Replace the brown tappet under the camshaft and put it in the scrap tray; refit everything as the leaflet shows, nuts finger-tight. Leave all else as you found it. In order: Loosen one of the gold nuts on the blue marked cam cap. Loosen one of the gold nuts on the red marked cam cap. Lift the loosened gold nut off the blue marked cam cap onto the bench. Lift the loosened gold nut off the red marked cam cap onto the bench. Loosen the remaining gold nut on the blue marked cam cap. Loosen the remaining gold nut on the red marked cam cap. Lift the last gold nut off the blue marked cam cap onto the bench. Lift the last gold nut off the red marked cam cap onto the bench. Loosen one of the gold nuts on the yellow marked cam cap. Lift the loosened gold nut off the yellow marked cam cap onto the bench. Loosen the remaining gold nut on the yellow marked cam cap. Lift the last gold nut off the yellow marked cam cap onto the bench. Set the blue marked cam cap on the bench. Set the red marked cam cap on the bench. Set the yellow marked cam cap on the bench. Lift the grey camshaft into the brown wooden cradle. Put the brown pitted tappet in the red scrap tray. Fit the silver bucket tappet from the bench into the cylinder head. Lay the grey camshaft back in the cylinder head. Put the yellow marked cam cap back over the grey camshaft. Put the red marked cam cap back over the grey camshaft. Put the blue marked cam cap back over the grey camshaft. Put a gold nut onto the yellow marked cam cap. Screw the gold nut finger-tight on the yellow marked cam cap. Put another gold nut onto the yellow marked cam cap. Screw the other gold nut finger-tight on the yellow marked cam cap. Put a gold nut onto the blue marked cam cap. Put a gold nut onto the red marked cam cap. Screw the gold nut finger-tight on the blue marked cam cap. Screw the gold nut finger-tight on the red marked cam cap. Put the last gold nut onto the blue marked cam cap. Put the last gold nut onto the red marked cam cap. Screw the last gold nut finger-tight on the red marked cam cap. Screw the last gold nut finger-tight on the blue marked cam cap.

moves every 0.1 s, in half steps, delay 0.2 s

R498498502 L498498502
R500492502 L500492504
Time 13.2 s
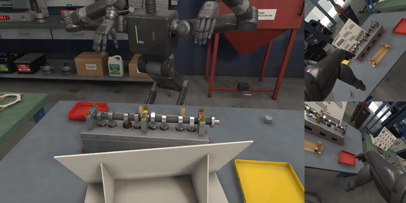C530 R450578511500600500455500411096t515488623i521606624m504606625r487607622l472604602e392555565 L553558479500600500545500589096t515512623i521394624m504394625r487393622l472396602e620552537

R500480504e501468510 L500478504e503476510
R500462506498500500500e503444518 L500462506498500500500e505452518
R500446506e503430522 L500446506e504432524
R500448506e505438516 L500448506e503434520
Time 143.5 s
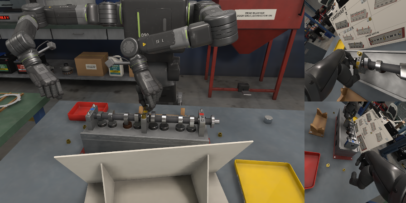C530 R408600431500600500580500440012t518528606i518566608m507544574r490540566l478539560e370538516 L496606418499600499436500577002t517466606i519443608m506455562r490457556l478458551e558539429

L501498506502398500500e463532507
L501500504502438500500
R504496501500500500500 L503498504e494528501
hold
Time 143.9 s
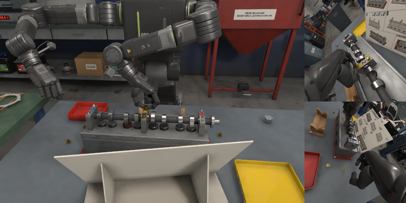C530 R408601431500600500580500440012t518528606i518566608m507544574r490540566l478539560e370538516 L496606418500600499402501522002t517466606i519443609m506455562r490457556l478458551e545537430

hold
L503498504500504502500t502483490i503517487
R502496502 L503498504500510502500t501492496i501509495
L503498504500528502500t500501500i500500501e504478499
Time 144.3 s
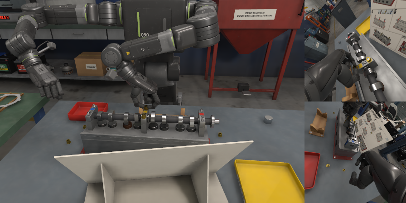C530 R409600431500600500580500440012t518528606i518566608m507544574r490540566l478539560e370538516 L496606418501600500401501512002t517466606i519443609m506455562r490457556l478458551e544540431

L502498502500550500500i500499500
L504498501500580500500t499502500i500498500
L504498499500604500500t499503500i500497499e542464494
Re500504500 L504498499500618500500t500504500i500496499e556452494
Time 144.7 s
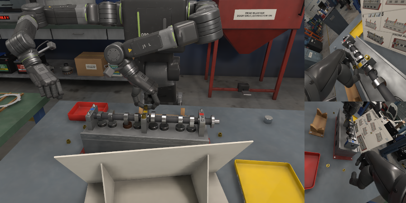C530 R409600431500600500580500440012t518528606i518566608m507544574r490540566l478539560e370538516 L496606418500600500407500536004t518467607i519441609m506455562r490457556l478458551e546537430

R502498502 L504498497500622500500t500505501i500494499m500501505r500500503l500502504
L502494498500622502500t500502500i499496500m500502507r500501504l500501503
L504502499500622500500t500499500i499498500m500501508r500502507l501502506e592470506
L502498500500620500500i499501500m500501507r500501504l501501503
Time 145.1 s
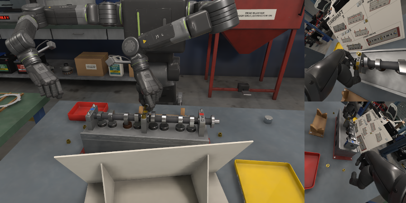C530 R408600431500600500580500440012t518528606i518566608m507544574r490540566l478539560e369538516 L496606417500600500461500592011t518472607i519436608m506455565r490458557l478459552e556529430

L500498498500622500500m500500505r500499504l500500502e601476516
L500498498500620502500r500500502l500500502
L502498498500614502500r500500502l501501502e569474521
L502498498500588502500l501501503
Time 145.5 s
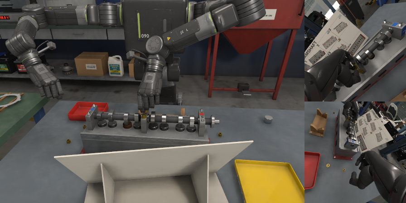C530 R408600431500600500580500440012t518528606i518566608m507544574r490540566l478539560e369539516 L496606417501600500542500591009t518470607i518436608m506457573r490458563l478460556e575524431

L500496498500558502500m500500501r500501501
L500500498502540502500r500501501
L500498500502536502500
L502498500500536502500r500500501e475458508
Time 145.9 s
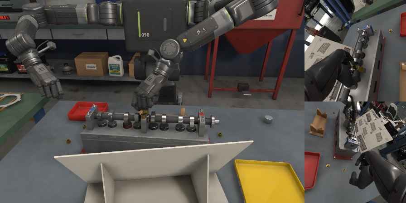C530 R408600431500600500580500440012t518528606i518566608m507544574r490540566l478539560e369538516 L496606417501600500583499555009t518470607i518436608m506457574r490459565l479461559e584519435

L502498502500534500500e467452509
L502498498500534500500e480472505
L500498498500536500500
L500498500500538502500
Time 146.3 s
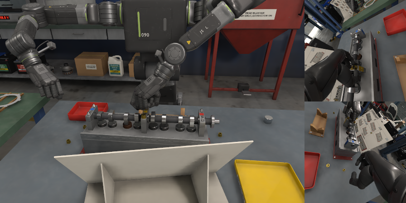C530 R408600431500600500580500440012t518528606i518566608m507544574r490540566l478539560e369538516 L495606417501600500594499534009t518470607i518436608m507457574r490459566l479461560e580511436

L503498504500540502500e551594487
L502498502500540500500e541592490
L502498502500540500500
L500498502500542500500
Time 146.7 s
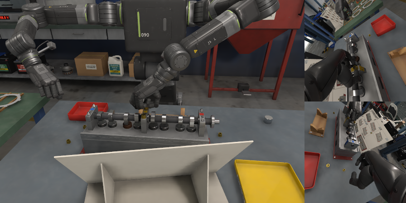C530 R408600431500600500580500440012t518528606i518566608m507544574r490540566l478539560e369538516 L495606417500600500599500512009t518470607i518436608m507457574r490459566l479461560e586521435

L500498502500560500500
L500498502500582500500
L501500504500602502500
L501500504500612502500e412538480
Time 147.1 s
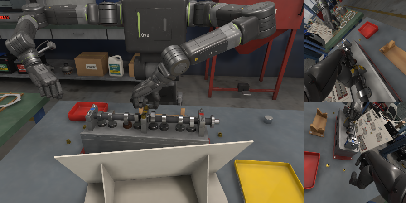C530 R408600431500600500580500440012t518528606i518566608m507544574r490540566l478539560e370538516 L495606417501600500596499473009t518470607i518436608m507457574r490459566l479461560e588535433

L501498506500620500500
L501496506498622500500
L501498506500624500500e378502495
L503498504498622498500
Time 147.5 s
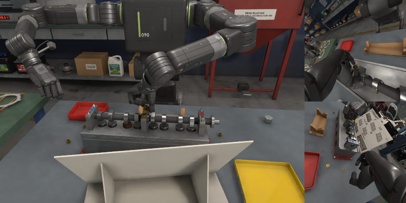C530 R408600430500600500580500440012t518528606i518566608m507544574r490540566l478539560e369538516 L494606417499600500550501414009t518470607i518436608m507457574r490459566l479461560e573544430

L505498503498624498500
L505498503498622498500e411486512
L505498503498596498500
L504498501497552496500
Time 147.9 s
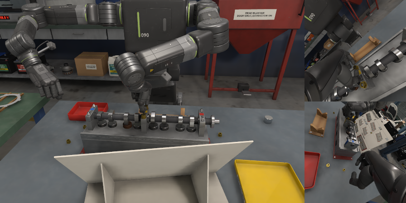C530 R408600431500600500580500440012t518528606i518566608m507544574r490540566l478539560e369538516 L494606418499600501470501405009t518470607i518436608m507457574r490459566l479461560e552545429

hold
L504498497498502498500
hold
Lt500497500i500503500
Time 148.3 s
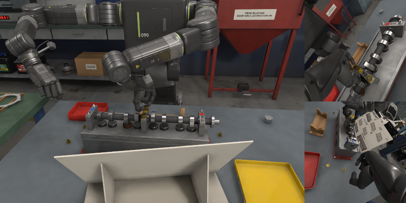C530 R408600431500600500580500440012t518528606i518566608m507544574r490540566l478539560e369538516 L495606419500600501440501420009t518470607i518436608m507457574r490459566l479461560e544543431

Lt500495500i501505500
Li501505500
Li501505500
Lt500503500i500505500
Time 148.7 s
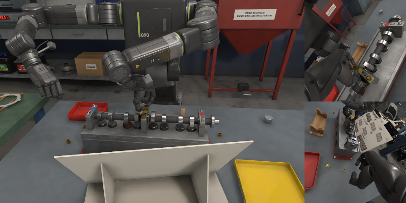C530 R408600431500600500580500440012t518528606i518566608m507544574r490540566l478539560e369538516 L495606418500600501440501420004t518467607i518439608m507457574r490459566l479461560e544543431

Lt500501499i500502499
Lt501496496i501505496m500500498r500500498l500499498
Lt501491495i502509494m500500497r500500497l501500497
L502498502500496500500t501490495i502509494m500500497
L502498500500476500500t501490496i502511494m500500497r500500497l501499497
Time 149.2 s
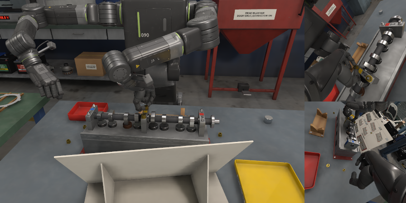C530 R409600431500600500580500440012t518528606i518566608m507544574r490540566l478539560e369538516 L495606418500600500440501420003t518467606i518442608m507457574r490459566l479461559e544543431

L502498498500448500500m500500497r500500497l501500497e524506497
L502498498498416500500m500500497
L502498498498392500500m500500497r500500497l500500498e573506490
L503498495500380502500m500500497l500500498
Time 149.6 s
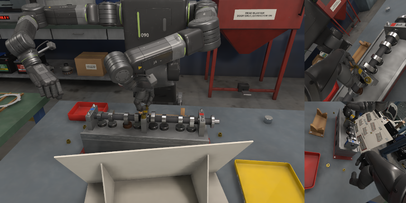C530 R408600431500600500580500440012t518528606i518566608m507544574r490540566l478539560e370538516 L495606418501600501454501411001t518466606i518442608m507457570r490459562l479460555e546543430

L503498495500376502500e611502497
L504498497500378502500m500500497r500499497l500499498
L504498497500378500500e613486511
L506498497500376500500
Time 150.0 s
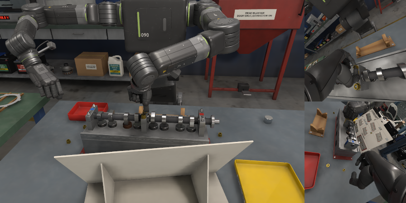C530 R408600431500600500580500440012t518528606i518566608m507544574r490540566l478539560e370538516 L494606418500600500528500404001t518466606i518442608m507457566r490460559l479461553e563545429

L506498497498378502500m500499498r500499499l500499499e596458521
L506498499498394502500e567440519
Re500502498 L504498499500412502500e534424515
L504498499500424502500m500499499r499499499l500499500
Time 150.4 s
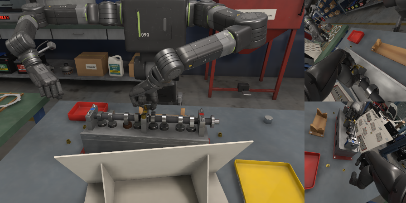C530 R409600431500600500580500440012t518528606i518566608m507544574r490540566l478539560e370538516 L495606417501600500590499456001t518466606i518442608m507456564r490459557l478459551e584540432

L504498501500436502500
L504498501500448500500e469408510
L504498501500454500500e459418510
L505498503500458500500e475452508
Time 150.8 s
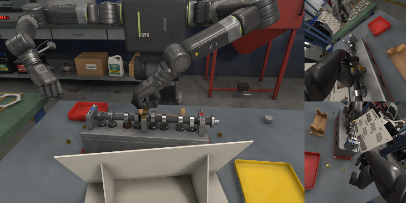C530 R408600431500600500580500440012t518528606i518566608m507544574r490540566l478539560e369538516 L495606416500600500600500509002t518466606i518442608m507455562r490458556l478458551e588525434

L503500504502458500500e504504499
L503500504502456500500e519542493
L505500503500442500500
L505500503500422500500
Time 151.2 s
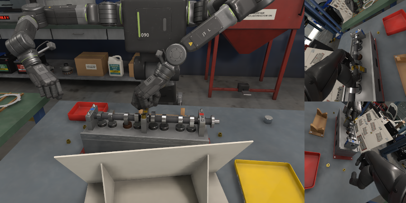C530 R408601431500600500580500440012t518528606i518566608m507544574r490540566l478539560e370538516 L495606417500600500593500537002t518466606i518442608m507455562r489457556l478458551e583515436

L505498503500404500500
L505498503500392500500e445532479
L503498504500384500500
L503498504500378498500e392518480
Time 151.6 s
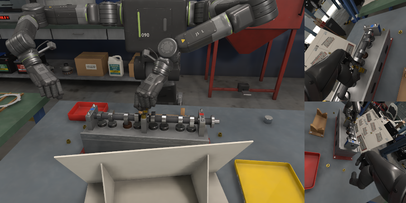C530 R409600431500600500580500440012t518528606i518566608m507544574r490540566l478539560e369538516 L496606417500600500564500577002t518466606i518442608m507455562r489457556l478458551e585526433

Re500496500 L503498504500376498500
L501498504500378498500
L501498504502376498500
L501500504502376500500e413540502
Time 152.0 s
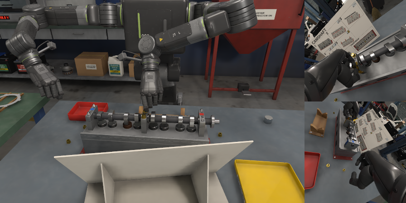C530 R408600431500600500580500440012t518528606i518566608m507544574r490540566l478539560e369539516 L496606417499600500490500599002t518466606i518443608m507455562r489457556l478458551e567529430

Re500502500 L501500504502376498500e417510509
L498498502502376498500e427504512
L498498502502390500500e453528509
L500500502502434500500
